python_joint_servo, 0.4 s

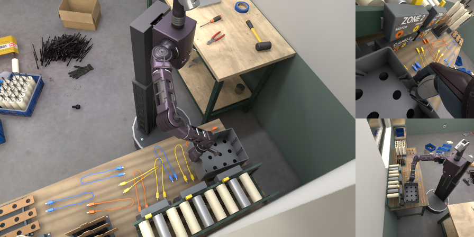R joints 83 53 -125 90 -105 66 -22, 439 -328 899, 11 29 -95, -36 -88 -31, 1, tips 15 35 103, 18 49 106, 4 47 106, -11 41 102, -23 43 91. Torso joints 804. Base. Camera 530 -857 2232, -21 44 -87, 84 54 8
arm.servo_j([1.445, 0.919, -2.186, 1.569, -1.833, 1.158, -0.388])
arm.gripper.move(0.001)
arm.move_thumb(0.015, 0.035, 0.103)
arm.move_index(0.018, 0.049, 0.106)
arm.move_middle(0.004, 0.047, 0.106)
arm.move_ring(-0.011, 0.041, 0.102)
arm.move_little(-0.023, 0.043, 0.091)
torso.move(0.804)
base.move(0.000, 0.000, 0.000)

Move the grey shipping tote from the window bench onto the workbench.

arm.servo_j([1.634, 1.074, -2.146, 1.860, -1.815, 1.344, -0.337])
arm.gripper.move(0.000)
arm.move_thumb(0.018, 0.068, 0.082)
arm.move_index(0.016, 0.025, 0.094)
arm.move_middle(0.004, 0.033, 0.098)
arm.move_ring(-0.010, 0.038, 0.100)
